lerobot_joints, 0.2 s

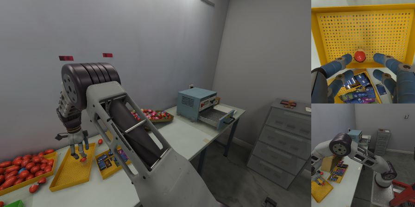R joints -14 46 79 0 55 34, 948 163 90, -1 0 -100, 94 -34 -1, 40, tips 18 -28 147, 18 28 146, -18 28 146, -18 -28 147. Torso joints 334. Base. Camera 309 132 592, 72 -57 -38, -62 -78 0
{"j1.pos": -14.3, "j2.pos": 46.4, "j3.pos": 79.0, "j4.pos": 0.0, "j5.pos": 55.2, "j6.pos": 34.3, "grip.pos": 31, "thumb_x.pos": 18.4, "thumb_y.pos": -28.1, "thumb_z.pos": 146.7, "index_x.pos": 18.4, "index_y.pos": 27.5, "index_z.pos": 146.5, "middle_x.pos": -18.4, "middle_y.pos": 27.5, "middle_z.pos": 146.5, "ring_x.pos": -18.4, "ring_y.pos": -27.9, "ring_z.pos": 146.6, "t1.pos": 333.8, "forward.pos": 0.0, "left.pos": 0.0, "turn_left.pos": 0.0}

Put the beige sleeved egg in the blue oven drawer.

{"j1.pos": -14.9, "j2.pos": 47.6, "j3.pos": 81.0, "j4.pos": 0.0, "j5.pos": 52.1, "j6.pos": 34.9, "grip.pos": 32, "thumb_x.pos": 18.4, "thumb_y.pos": -28.2, "thumb_z.pos": 147.0, "index_x.pos": 18.4, "index_y.pos": 27.7, "index_z.pos": 146.4, "middle_x.pos": -18.4, "middle_y.pos": 27.7, "middle_z.pos": 146.4, "ring_x.pos": -18.4, "ring_y.pos": -27.6, "ring_z.pos": 146.7, "t1.pos": 333.8, "forward.pos": 0.0, "left.pos": 0.0, "turn_left.pos": 0.0}
